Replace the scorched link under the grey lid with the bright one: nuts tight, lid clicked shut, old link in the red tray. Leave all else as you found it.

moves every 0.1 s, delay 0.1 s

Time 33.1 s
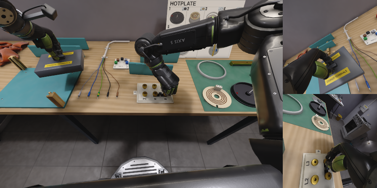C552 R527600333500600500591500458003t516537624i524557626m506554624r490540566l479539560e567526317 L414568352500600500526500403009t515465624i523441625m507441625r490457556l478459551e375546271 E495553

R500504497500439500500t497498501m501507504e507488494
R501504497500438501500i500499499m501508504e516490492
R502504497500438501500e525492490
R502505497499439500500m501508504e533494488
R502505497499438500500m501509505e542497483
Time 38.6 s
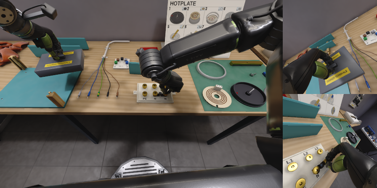C552 R527600333500600500582500557003t514537624i523554625m506557625r490540566l479539560e573523314 L414568352500600500526500403009t515465624i524441625m507441625r490457556l478459551e376546272 E495553

R501506497499438500500i502507502e548500479
R502506496499437500500m500502501e556507473
R502506496499439500500e556512468
R502506496499442500500i502507501e550514467
R502506497500449500500i502507502e538512471
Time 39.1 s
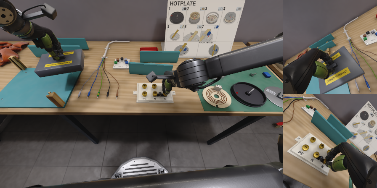C552 R526599333500600500487500599004t514537625i524555625m507557625r490540566l479539560e598522301 L414568352500600500526500403009t515465624i524441625m507441625r490457556l478459551e375546272 E495553

R502507497500458500500m499501501e524507479
R502507497500464499500m499501501 Lt503481493m499511495
R502506497500466499500
R502502498500475500500i500500499
R502497498500488500500t500499499i499496498m501504503
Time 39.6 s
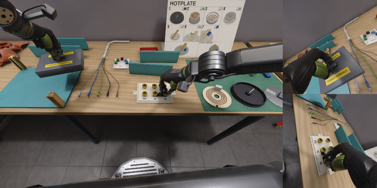C552 R527600332500600500426500567006t515538625i525562627m506555624r490540566l479539560e611524290 L414568352500600500526500403009t516465624i524441625m507442625r490457556l478459551e375546272 E495553

R501495498500496500500i498495498m501504503
Re502503499
hold
Rt500500501i500499500m500499499
R501499499m500498498
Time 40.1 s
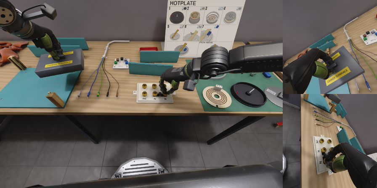C552 R527599332500600500422500563006t515537624i524557625m507559627r490540566l479539560e612524289 L414568352500600500526500403009t516465624i524441625m507442625r490457556l478459551e375546271 E495553

hold
R501499499500503500500t500493500i500507500m500507499
R500499499500515499500t500488500i500512500m500512500e501510504
R499499499500528499500e500517509
R500499500501537500500
R499498500501541500500
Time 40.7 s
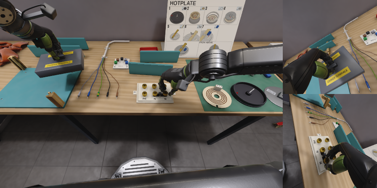C552 R527599332501600499437501578025t515527625i524567625m507567625r490540566l479539560e612528290 L414568352500600500526500403009t516465624i524441625m507442625r490457556l478459551e375546271 E495553

R498498499500543500500
R499499499500543500500
R499500499500544500500e459489529
R499500499500544499500
R500499499500544499500
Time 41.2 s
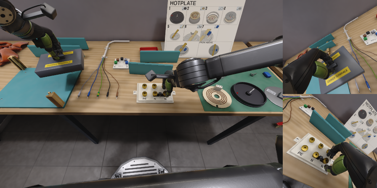C552 R527599332499600500509500600029t515525625i524569625m507569625r490540566l479539560e597525303 L414568352500600500526500403009t516465624i524441625m507442625r490457556l478459551e375546271 E495553

R500500499500544499500e457491519
R501502500500533499500
R502505501500515500500
R502508500 Lt501481493m499510495
R502508500
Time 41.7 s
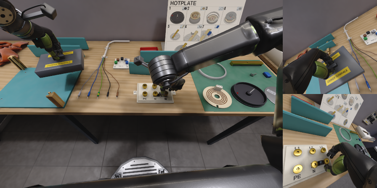C552 R527600332500600500565500576029t515525625i524569625m507569625r490540566l479539560e581523311 L414568352500600500526500403009t517465624i524441625m507442625r490457556l478459551e376546271 E495553

R501505499
hold
hold
hold
Rt500503500i500499500m500499500
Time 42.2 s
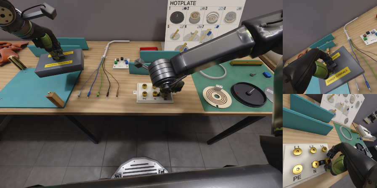C552 R527602332500600500565500576029t515525625i524569625m507569625r490540566l479539560e580524312 L414568352500600500526500403009t516465624i524441625m507442625r490457556l478459551e375546271 E495553

Rt500507500i500495500m500495500
hold
Rt500506500i500495500m500495500
Rt500501500i500495500m500495500
Ri500497500m500495500
Rt501507498i499497499m500498499
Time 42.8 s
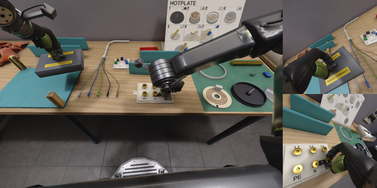C552 R527602332500600500565500576018t515530625i524564626m507563625r490540566l479539560e580524312 L414568352500600500526500403009t516465624i524441625m507442625r490457556l478459551e375546271 E495553

Rt502516495i499495498m499496498r500500498l500500498
Rt502524492i498491497m499493496r500500497
R501499499500489500500t502523492i498490497m499491496l501500497
R501497500500472500500i498489496r500500497
R501497500500461500500r500500497l501501498e533495483
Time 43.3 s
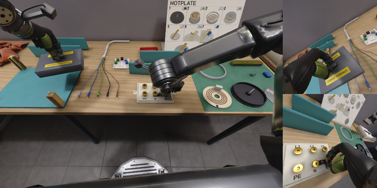C552 R527602332500600500561500580015t515533624i523563626m506562625r490540563l479539558e581524311 L414568352500600500526500403009t516465624i524441625m507442625r490457556l478459551e375546271 E495553

R501498500500458501500l500500498
R501498499500457501500r500500497l500500498
R501499499501457501500
R501498499501469500500r500501497l500501498
R501498499501485500500
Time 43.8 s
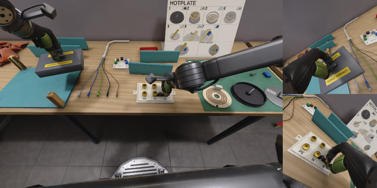C552 R526602332500600499490501599014t515533624i523563625m505562625r491540560l479540554e601525300 L414567352500600500526500403009t516465624i524441625m507442625r490457556l478459551e375546271 E495553

R500498499
Rr499501498l500501498
hold
hold
R501491499t501521492r500502499e500492497
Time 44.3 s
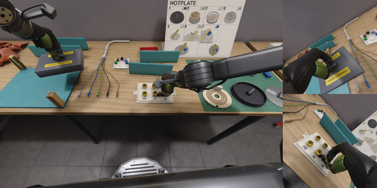C552 R526601332500600500476500597014t515533624i524563625m505562625r490541557l478541552e604526298 L414567352500600500526500403009t516465624i524441625m507442625r490457556l478459551e375546271 E495553

R501485500500503500500
R502488501500513500500
R503495503499526500500 Lt500481493i498507498
R505499505499538500500
R506500506500547499500e460491524
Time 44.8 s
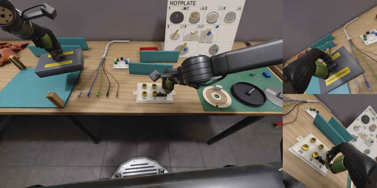C552 R527597333500600500496500600014t514533624i524563625m505562625r490543556l478542551e600523299 L414567352500600500526500403009t516465624i524441625m507442625r490457556l478459551e375546271 E495553

R506499506500550499500e457492523
R506499506500551499500e460497520
R506499506500549499500e466502517
R506500505500545499500e473504513
R505501504501534500500
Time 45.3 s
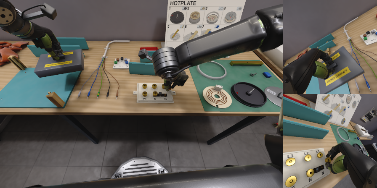C552 R530597337500600499575501566014t514533624i524563625m505562625r490543556l478542551e581520310 L414568352500600500526500403009t516465624i524441625m507442625r490457556l478459551e375546271 E495553

R504503502500522500500
R502507500500510500500
R501511499500503500500
R501513499
R501512500
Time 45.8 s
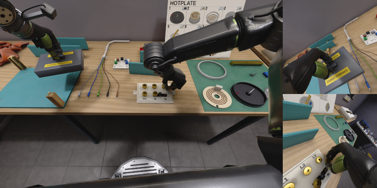C552 R532601338500600499594500534014t514533624i524563625m505562625r490543556l478542551e575524313 L414568352500600500526500403009t516465624i524441625m507442625r490457556l478459551e375546271 E495553

R501507500t502520493i498488496
hold
hold
Rt502515495i499491497m500493497
R501500499t501505499i500497499m500498499
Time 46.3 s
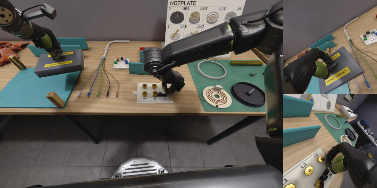C552 R532604338500600500594500534014t514533624i524563625m505562625r490543556l478542551e575525314 L414568352500600500526500403009t516465624i524441625m507442625r490457556l478459551e375546271 E495553

Rt500499500i500501500m500501500
Rt500497500i499504500m500503500
Rt500496500i499505500m500505500
Rt500493500i500507500m500507500r500498504l500499501
Rt501494500i500503500m501504500r500499504l500498505
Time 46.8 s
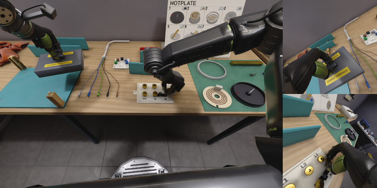C552 R532604338500600499594500534023t514529624i523567625m505566625r490543556l478542551e575526314 L414568352500600500526500403009t516465624i524441625m507442625r490457556l478459551e375546271 E495553

Rt501497500r500498507l500499504
R501498499i500499500l500499503
R501492499r500500503l500500502
R501486499r500500502
R501483499r500500502l501500502
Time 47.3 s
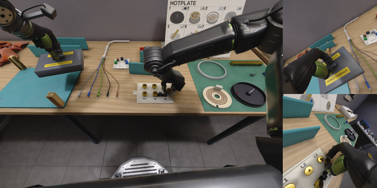C552 R532602338500600500594500535029t515525624i524569625m506569625r490541563l478540556e575525314 L414568352500600500526500403009t516465624i524441625m507442625r490457556l478459551e375546271 E495553

R501484499
R501490499r500500502l501500502
R501496499
hold
Rl500499501
Rt500506500i500495500m500495500
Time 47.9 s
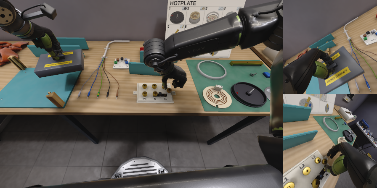C552 R531597338500600499594500534029t515525624i524569625m506569625r490541566l479540559e576522312 L414568352500600500526500403009t516465624i524441625m507442625r490457556l478459551e375546271 E495553

R498499498500503500500t500512500i500489500m500489500
R493499497500506500500i500488500m500489500
R487500495500507500500t501509498i499496499m500496499r500500499l500500499
R483500493500507500500t500503500i500496500m500497500r500499500l500501500e477495504
R479501492500507500500t501512496i499494498m500494498r500500499l500501499e471490502
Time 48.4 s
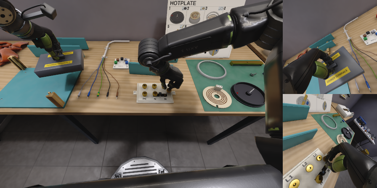C552 R527597337500600499596500527006t515537624i523559625m506559625r490541566l479539559e572522314 L414568352500600500526500403009t516465624i524441625m507442625r490457556l478459551e375546271 E495553

R478501492501507500500t500499501i501498501m500498501r500500501l500500501e471495503
R479502492500507500500t501511496i499495498m500495498r500500499l501500499e475501504
R481502493500507500500t499494502i501502501m500502501r500500501l501500501
R486503494500507500500
R491504495500506500500l500500501
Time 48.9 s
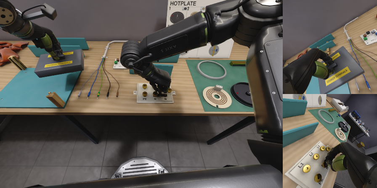C552 R516599333500600500599500514000t515542623i523555625m506555624r490540566l479539559e558521315 L414568352500600500526500403009t516465624i524441625m507442625r490457556l478459551e375546271 E495553

R496506497500504501500
R499508499500498501500
R501506499500478501500
R501506498499458501500
R500506498499448501500
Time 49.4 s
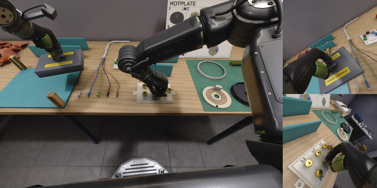C552 R514601333500600501595499530004t515537624i524555625m506557625r490540567l479539560e556522316 L414568352500600500526500403009t516465624i524441625m507442625r490457556l478459551e375546272 E495553

R500506498499446501500i500502501
R501506497499444501500
R501506497499445500500i500503501
R502505496499445500500i501504501m500501501
R502505496499445500500
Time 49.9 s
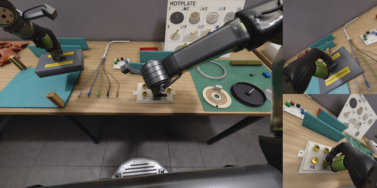C552 R514601333500600501529499596003t515537624i523554624m506556625r490540567l479539560e573518312 L414568352500600500526500403009t516465624i524441625m507442625r490457556l478459551e375546272 E495553

R503505496499445500500i501505502
R503505496499447500500e547509477
R503506496499452500500i502505502e534504479
R503506497499458500500m500502501e521499484
R503505497499465500500
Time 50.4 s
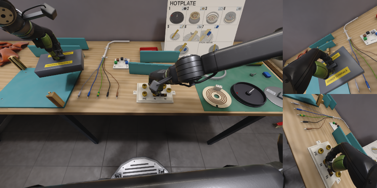C552 R514600333500600501440500580004t515537624i523556625m506556625r490540567l479539560e596520301 L414567352500600500526500403009t516465624i524441625m507442625r490457556l478459551e375546272 E495553

R502501498499479500500
R502497498i501505502m500501501e504500497
R501496498500498500500
R501497498500503500500i500499500 Lt499481493i499508497
R501499497500517499500i499497499m500499499e503516506
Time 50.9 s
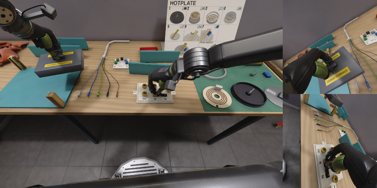C552 R515599332500600500422500563008t515537624i525561627m506558626r490540567l479539560e600519297 L414568352500600500526500403009t516465624i524441625m507442625r490457556l478459551e375546271 E495553

R500500498500531500500i499496499e502530513
R500499500501539500500i499498499e492525518
R500498500501546500500
R499499500500552500500
R498499500500556499500
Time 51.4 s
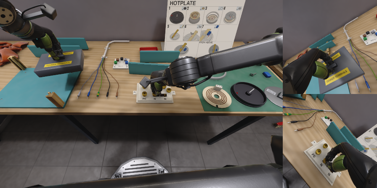C552 R515599332500600500477500597005t515537624i523557625m506557625r490540567l479539560e596527304 L414568352500600500526500403009t515465624i524441625m507441625r490457556l478459551e375546271 E495553

R499499499500559499500e438487523
R499499499500561499500
R500499500500561498500e446495513
R501500500499561498500e452495508
R501499500500561499500 Lt501481493i499507498
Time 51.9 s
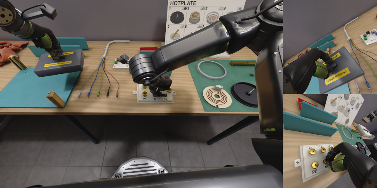C552 R514599332500600500576501565005t515537624i523557625m506557625r490540567l479539560e568524315 L414568352500600500526500403009t515465624i524441625m507441625r490457556l478459551e375546271 E495553

R501499500500560500500
R501500500500560500500e483513505
R502499501500561499500
R502499501500561499500
R502500500500560500500
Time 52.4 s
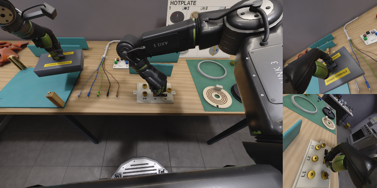C552 R514599333500600500591500460005t515537624i523557625m506557625r490540567l479539560e556528318 L414567352500600500526500403009t515465624i524441625m507441625r490457556l478459551e376546271 E495553

R502500500500560500500
R502499499500560500500
R502499499500560500500
R503499499500560500500
R503499499500559500500
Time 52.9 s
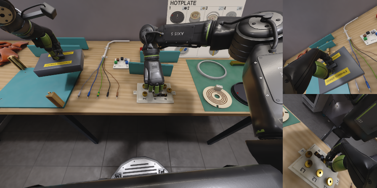C552 R515600333500600500504500400005t515537624i523557625m506557625r490540567l479539560e566534318 L414567352500600500526500403009t515465624i524441625m507441625r490457556l478459551e375546271 E495553

R502503498500540500500
R501507498
R500507499500483500500 Lt502481493i498507497
R500506500501456500500
R500506500501442500500i501502501e456501511
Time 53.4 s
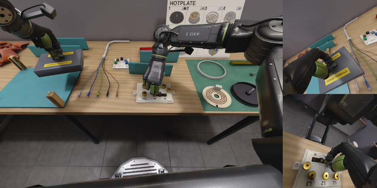C552 R515600333500600499476499403004t515537624i523555625m506556625r490540567l479539560e576535316 L414567352500600500526500403009t515465624i524441625m507441625r490457556l478459551e375546272 E495553

R500506501501438501500m500501501
R500506500501437501500i501503501
R501506500501437500500
R501506500501437500500i501503501m500501501
R500506500500437500500e489489498
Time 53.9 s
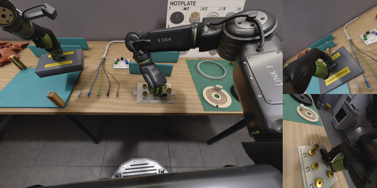C552 R515600333500600500576500435004t515537624i523555625m506556625r490540567l479539560e559533320 L414568352500600500526500403009t516465624i524441625m507441625r490457556l478459551e376546272 E495553

R500506500500438501500i501504502e496487497
R500505499500438501500
R500506499500438501500m501502501
R500506499500438500500i502505502
R501506499500437500500
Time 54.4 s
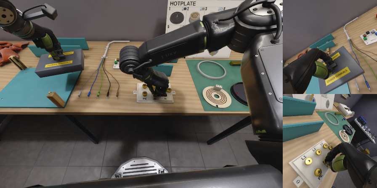C552 R514600333500600500592500540004t515537624i523555625m506556625r490540567l479539560e560526318 L414568352500600500526500403009t516465624i524441625m507441625r490457556l478459551e376546272 E495553

R501506498500437500500i502506502e537491490
R501506498499437500500i502507502e546494486
R501506498499438500500i502508503m500503502e553501482
R501506497499438500500i502509503e557507478
R502506497500440500500m500504502e554509475
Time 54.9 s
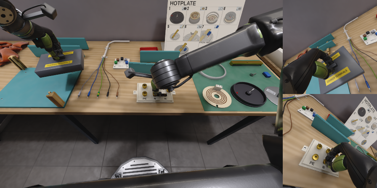C552 R514600333500600500505500600003t515537624i523553625m507556625r490540567l479539560e581521311 L414567352500600500526500403009t516465624i524441625m507441625r490457556l478459551e375546272 E495553

R502506497500446500500i502510503
R502506497500454500500
R502507498500460499500i502510502
R501504498500468499500m500503501
R501500498500483499500i503510502
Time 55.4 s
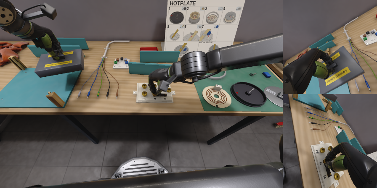C552 R515600333500600500428500570005t515537624i523556625m506557625r490540567l479539560e601523300 L414567352500600500526500403009t516465624i524441625m507441625r490457556l478459551e375546272 E495553

R501497498500494500500
R500497499i501504501
Ri498495499m500499500
Ri498493498m500498499
Ri499494498m500497499
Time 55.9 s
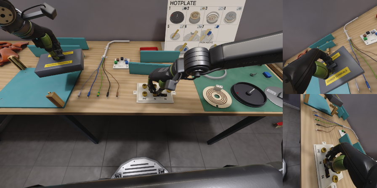C552 R515599332500600500422500563009t515537624i525561627m506559626r490540567l479539560e602522298 L414567352500600500526500403009t516465624i524441625m507441625r490457556l478459551e375546271 E495553

R501499498500507499500e502508503
R501499498500523499500e500522509
R500499499500535500500e495529515
R500499500501543500500
R499499500501549500500
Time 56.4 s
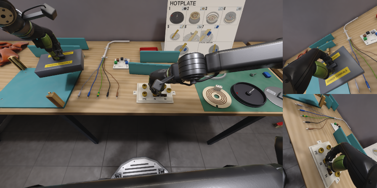C552 R515599332500600499450501586005t515537624i524557625m506557625r490540567l479539560e602530301 L414568352500600500526500403009t516465624i524441625m507441625r490457556l478459551e375546271 E495553

R498499499500554500500
R498499499500558499500e442491528
R499499500500560498500e439492524
R500499500500561498500e441488516
R501500499500561499500e444480507
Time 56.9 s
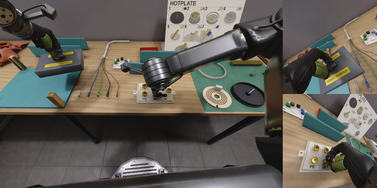C552 R514599332499600500548501588005t515537624i524557625m506556625r490540567l479539560e578528314 L414568352500600500526500403009t516465624i524441625m507441625r490457556l478459551e375546271 E495553

R501499500500561499500e451481502
R501498500500561499500
R501499500500561500500e477509505
R502500501500561500500
R502500501500560500500
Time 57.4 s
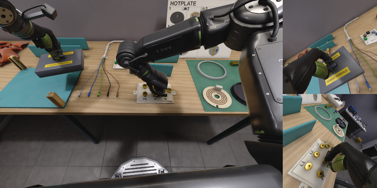C552 R514599333500600500600500494005t515537624i524557625m506556625r490540567l479539560e557525317 L414568352500600500526500403009t516465624i524441625m507441625r490457556l478459551e376546271 E495553

R502500500499559500500
R502499500500560500500e510510502
R502499500500560500500
R502499499500560500500
R503500499500560500500
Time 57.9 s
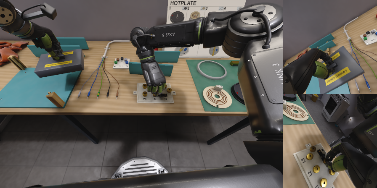C552 R515599333500600500539500408005t515537624i524557625m506556625r490540567l479539560e560530318 L414568352500600500526500403009t516465624i524441625m507441625r490457556l478459551e376546271 E495553

R503500499500561500500e542499491
R502500498500552500500
R501504498500531500500
R501507498500502500500
R500506500500471501500
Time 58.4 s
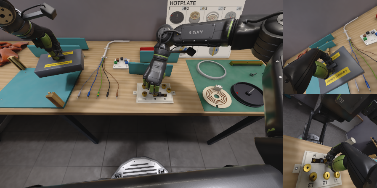C552 R515600333500600500458500409004t515537624i524556625m506556625r490540567l479539560e577531315 L414567352500600500526500403009t516465624i524441625m507441625r490457556l478459551e375546271 E495553

R500506501501449501500i500501501m500502501
R500506500501439500500e456503510
R500506500501438500500m500502501e459498506
R501506500501437500500i500501501m500502501e467496503
R501506500501438500500e476494500
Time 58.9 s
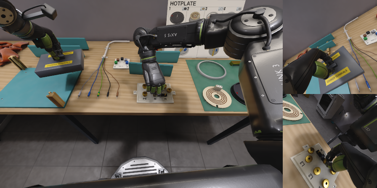C552 R515600333500600500548500412005t515537624i524556625m506556625r490540567l479539560e562531319 L414568352500600500526500403009t516465624i524441625m507441625r490457556l478459551e376546272 E495553

R500506500500438500500i500502501e484491498
R500506499500437501500
R500506499500437501500m500502501
R500506499500437501500
R500506498500437500500i501503502
